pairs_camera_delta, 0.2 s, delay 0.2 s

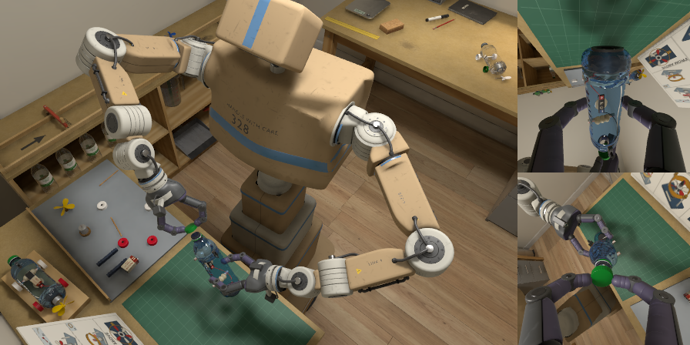R -165 139 954, 44 75 49, -90 41 17, 24, tips 0 -23 130, 0 18 130. L -98 251 1003, -86 1 50, -40 59 -70, 45, tips 0 33 146, 0 -28 146. Base. Camera 1087, 0 -61 -79

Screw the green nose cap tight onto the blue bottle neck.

R: position x=+1 y=+3 z=+2 rotation rx=+0.1 ry=+0.1 rz=+0.1 grip=-15 thumb thumb_x=+0 thumb_y=+8 thumb_z=-3 index index_x=+0 index_y=-13 index_z=-6 | L: position x=-1 y=+0 z=+0 grip=-15 thumb thumb_x=+0 thumb_y=-16 thumb_z=-4 index index_x=+0 index_y=+24 index_z=-7 | base forward=+0 left=+0 turn_left=+0.0
